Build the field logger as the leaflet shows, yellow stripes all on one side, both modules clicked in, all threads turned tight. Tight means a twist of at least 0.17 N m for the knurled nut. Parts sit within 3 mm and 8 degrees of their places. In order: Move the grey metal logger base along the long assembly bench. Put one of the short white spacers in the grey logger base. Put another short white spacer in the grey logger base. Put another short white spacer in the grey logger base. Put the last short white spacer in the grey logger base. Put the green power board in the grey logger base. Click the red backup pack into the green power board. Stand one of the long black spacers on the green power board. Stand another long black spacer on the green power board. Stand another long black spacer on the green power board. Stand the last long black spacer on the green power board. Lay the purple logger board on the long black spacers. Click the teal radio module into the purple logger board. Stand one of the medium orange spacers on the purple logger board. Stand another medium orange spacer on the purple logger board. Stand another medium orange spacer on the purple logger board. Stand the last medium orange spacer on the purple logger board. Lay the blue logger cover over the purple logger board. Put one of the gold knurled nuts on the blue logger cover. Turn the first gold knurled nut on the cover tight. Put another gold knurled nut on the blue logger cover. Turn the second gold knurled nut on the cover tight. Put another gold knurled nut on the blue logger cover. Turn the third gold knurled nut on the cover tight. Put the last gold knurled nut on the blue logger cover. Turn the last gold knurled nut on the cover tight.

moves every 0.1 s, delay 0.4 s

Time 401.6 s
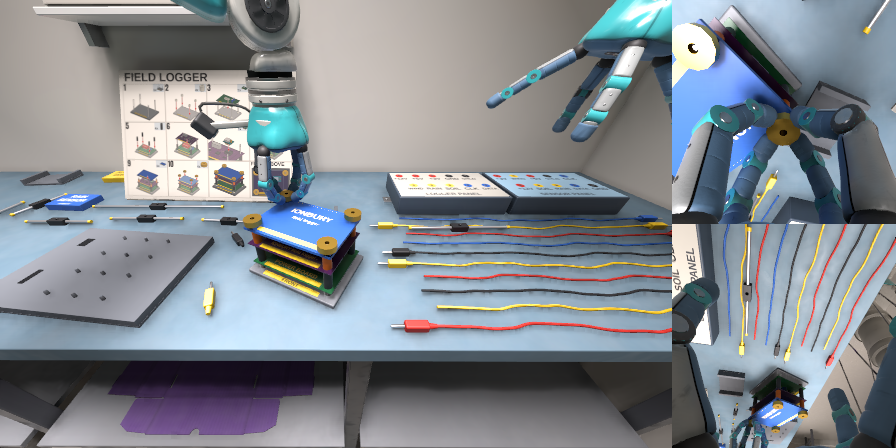C534 R575514328484599497443489418116t500435623i596500609m500565623r404500609e628461271 L481538332500600500413500549018t500516622i516500622m500484622r485500622e422457298 E500534

L500500499499559500500i484501492m497518490r515501492
L499500499499559500500i484501492m497518490r515501492
L499500499500559500500t499487494i484501492m497518490r515501492
L500500499500558500500i484501492m497518490r515501492
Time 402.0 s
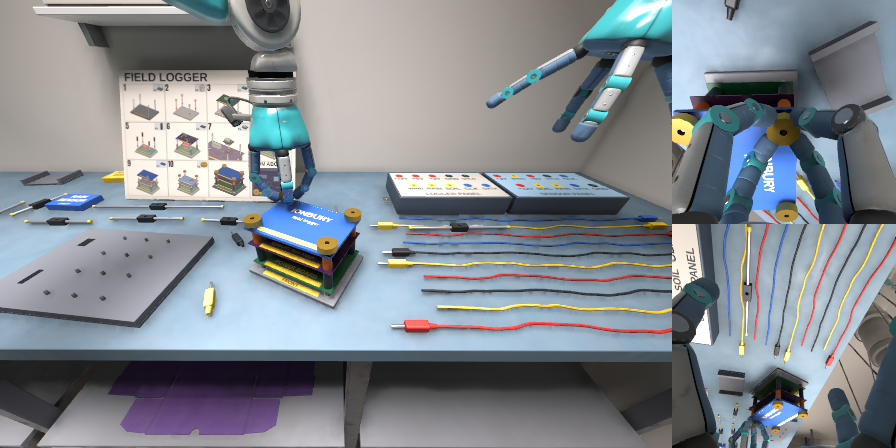C534 R575514328484599497443489418116t500435623i596500609m500565623r404500609e628461271 L481538332500600500482500598018t500516622i516500622m500485622r485500622e421460298 E500534

L500500499500559500500i484501492m497518490r515501492
L500500499500559500500i484501492m497518490r515501492
L500500499500559500500i484501492m497518490r515501492
L500500499499559501500i484501492m497518490r515501492
